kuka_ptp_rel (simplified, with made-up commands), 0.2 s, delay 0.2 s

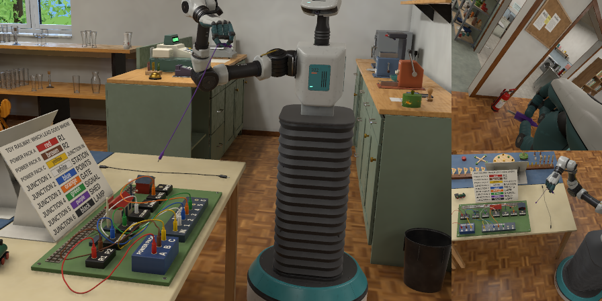R joints 70 57 103 104 -100 -7, 458 -328 1271, 24 32 -92, 57 71 40, 0, tips 19 35 106, 19 56 108, 7 45 63, -10 43 56, -22 41 51. Torso joints 294. Base. Camera 2334 17 1416, -95 -17 -26, -18 98 2

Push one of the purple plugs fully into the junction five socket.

GRIP(0.2)
